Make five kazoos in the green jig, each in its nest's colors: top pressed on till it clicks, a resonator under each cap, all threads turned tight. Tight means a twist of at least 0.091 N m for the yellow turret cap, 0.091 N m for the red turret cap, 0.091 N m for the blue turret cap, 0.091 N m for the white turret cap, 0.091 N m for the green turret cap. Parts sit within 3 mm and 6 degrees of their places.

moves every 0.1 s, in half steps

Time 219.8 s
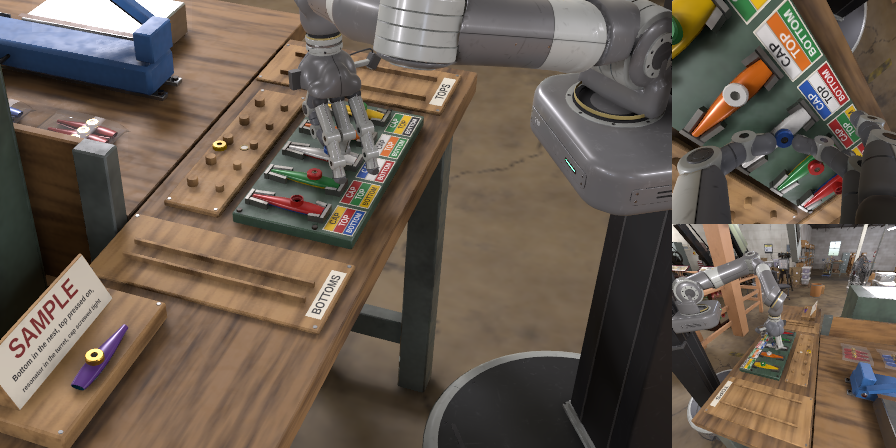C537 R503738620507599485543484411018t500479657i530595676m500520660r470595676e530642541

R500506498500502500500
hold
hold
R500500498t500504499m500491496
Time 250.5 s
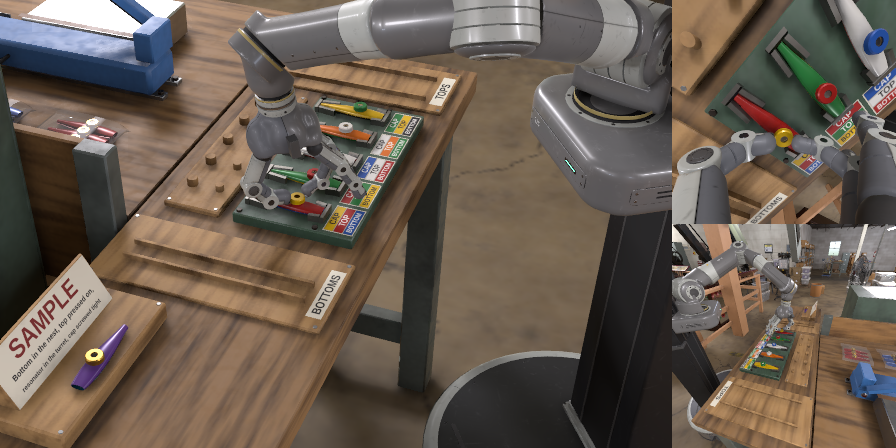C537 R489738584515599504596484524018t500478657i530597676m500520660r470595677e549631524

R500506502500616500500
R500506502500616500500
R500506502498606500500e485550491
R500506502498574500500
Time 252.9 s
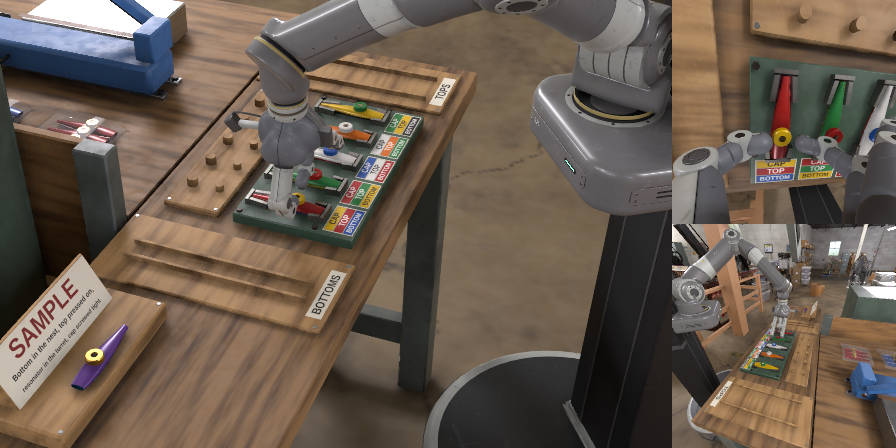C537 R489738584504599516519484597027t500474658i530623659m500524660r470624657e556616528

R502498500500386502500
R502498502500386502500
R502500502502388500500
R500500500502392500500
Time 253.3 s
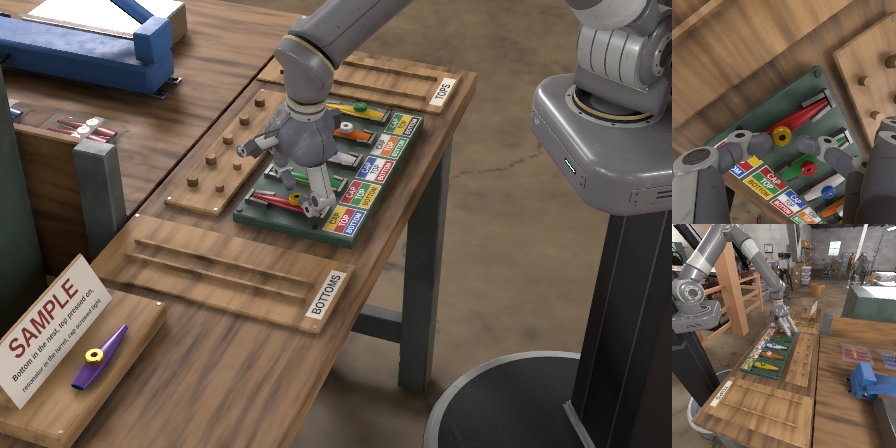C537 R489737584491599514446483582027t500474658i530623659m500524660r470625657e559601543

R500500500500396500500
R502498502498400500500
R502498502498402500500
R500500502500404500500
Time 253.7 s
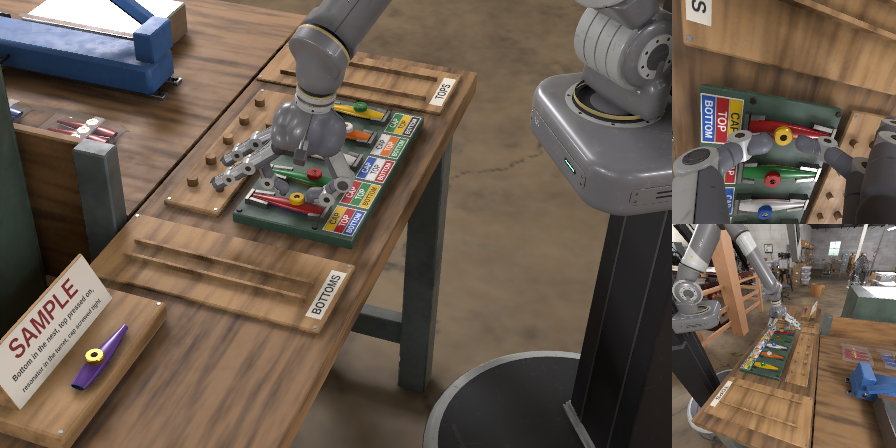C537 R489737584483599502402483509027t500474658i530623659m500524660r470625657e558591564

R500500502500404500500
R500498502498406500500
R500498502498406500500e488498567
R500500502498404498500
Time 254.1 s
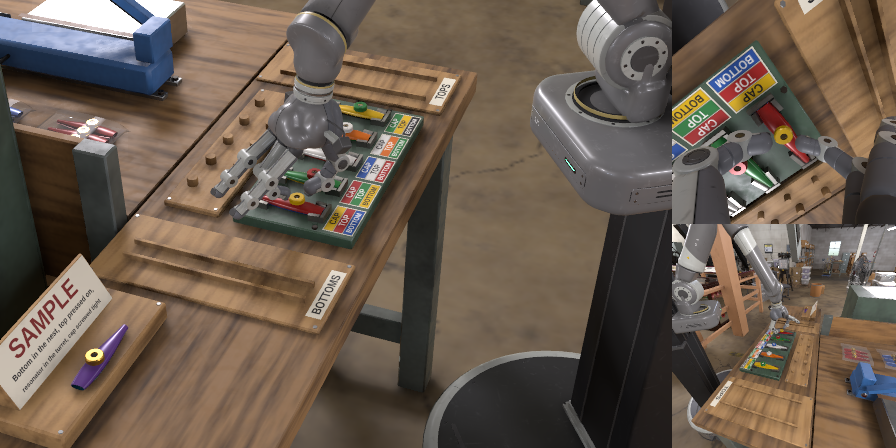C537 R489737584486599490422483440027t500474658i530623659m500524660r470625657e557589581

R500502500500402498500
R498502502500398500500
R500500500498394500500
R498500500498392498500
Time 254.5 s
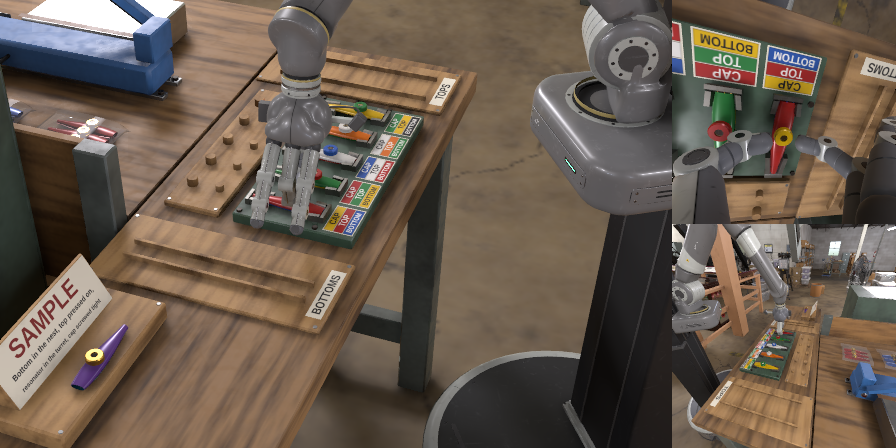C537 R489737584498599484489484402027t500474658i530623659m500524660r470625657e553591593

R498502500500388498500
R498502500500386500500
R500502500500386500500e478520516
R500502500500402500500
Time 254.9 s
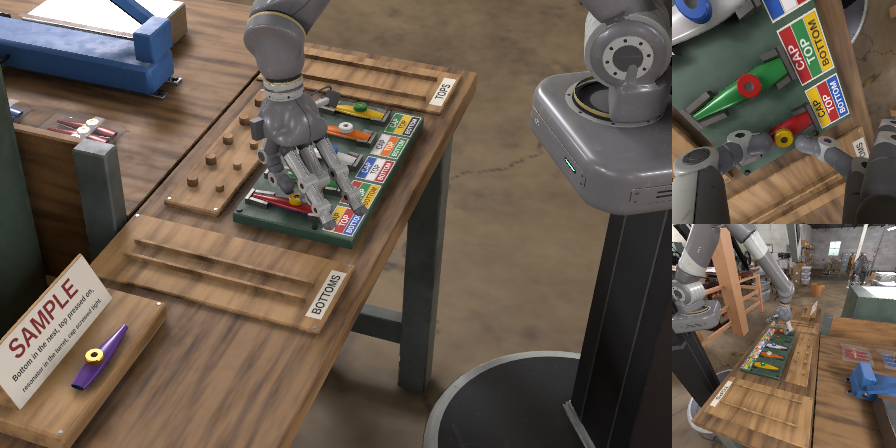C537 R489737584510599487561484422027t500474658i530623659m500524660r470625657e548596599

R498502498500438500500
R500502500500468500500
hold
hold
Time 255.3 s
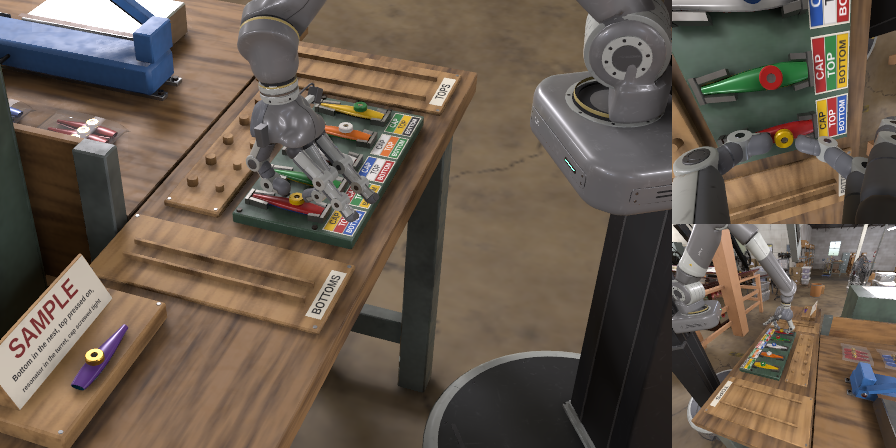C537 R489738584513599491582484446027t500474658i530623659m500524660r470625657e547597600

Rt500503500i500502498m500497500
Rt500505500m500495500
Rm500495500
Rt500504500m500495500
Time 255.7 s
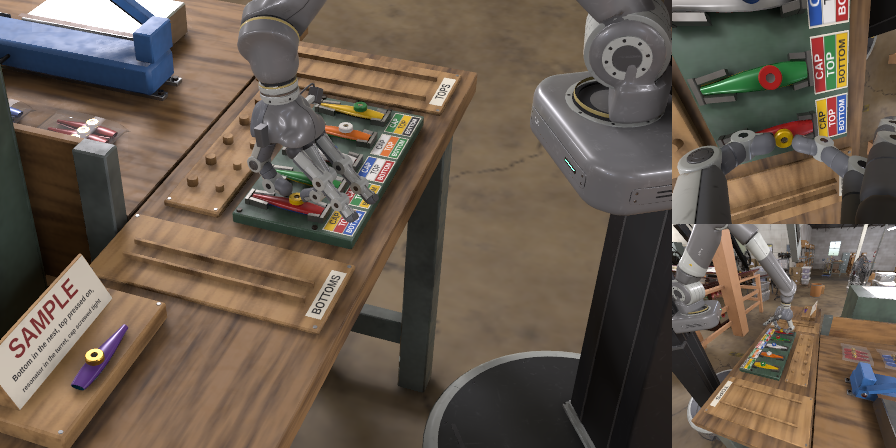C537 R489738584513599491582484445019t500478658i530622660m500520660r470625657e547597600

Rt500503500m500495500
Rt500499500m500497499r500500501
Rt500502498i500499500m500492496r500495504
Rt500506496i500496503m500488493r500493506
Rt500507496i500493506m500487493r500492506
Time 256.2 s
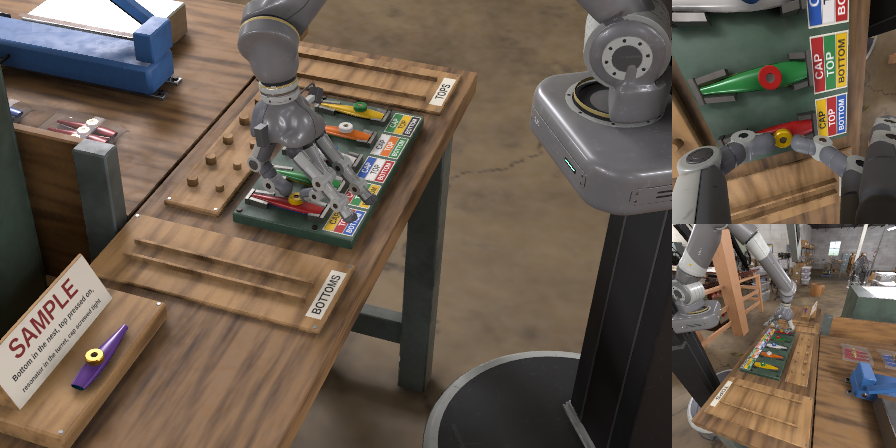C537 R489738584513599491582484445018t500477658i530617663m500519660r470621660e547597600

R500502500500512500500t500509496i500494504m500486493r500492506
R500504500500528500500i500495503r500492506
R502504500500562500500i500496503r500492505
R502504500500598498500i500492505r500492505
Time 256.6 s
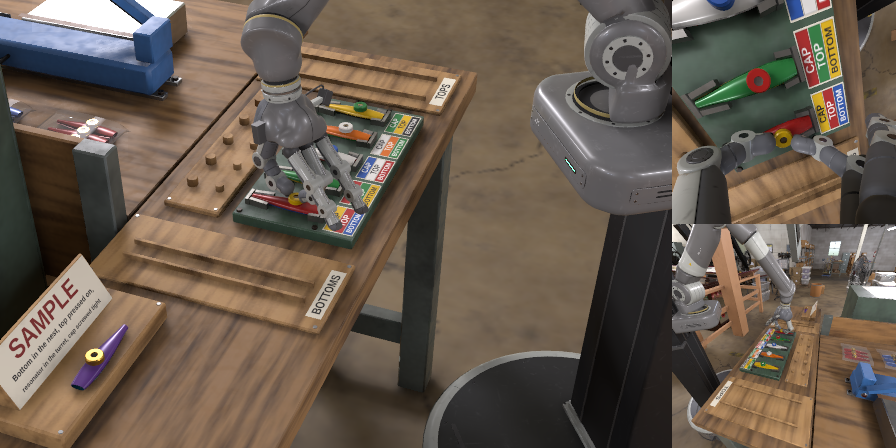C537 R489738584511599489572484432018t500478658i530610668m500519660r470612666e548596600

R502504500500614498500i500493504r500492505
R502504500500616500500i500497502r500492505e519482470
R502504500500614500500i500497501m500485492r500492504
R502504500500612500500i500497502r500491504
